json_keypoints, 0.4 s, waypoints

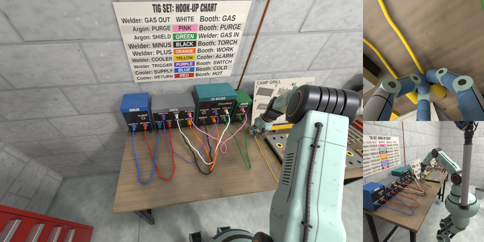R 512 -337 25, 12 0 -99, 88 46 10, 0, tips 0 -4 147, 10 7 146, -5 3 149. Base. Head -8 46. Camera 52 199 685, 69 -10 -72, -14 -99 0
{"arm": {"points": [497.3, -336.9, 144.4, 502.8, -341.7, 24.2, 520.4, -332.6, 26.3], "thumb": [0.0, -4.2, 147.0], "index": [10.2, 6.7, 146.4], "middle": [-5.3, 3.5, 148.7]}, "base": [0.0, 0.0, 0.000], "head": [-0.138, 0.803]}

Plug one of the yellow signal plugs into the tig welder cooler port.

{"arm": {"points": [496.9, -336.8, 160.5, 496.3, -344.8, 39.6, 526.1, -329.3, 43.2], "thumb": [0.0, 9.7, 139.0], "index": [-5.8, -3.3, 136.4], "middle": [14.7, -8.5, 134.7]}}
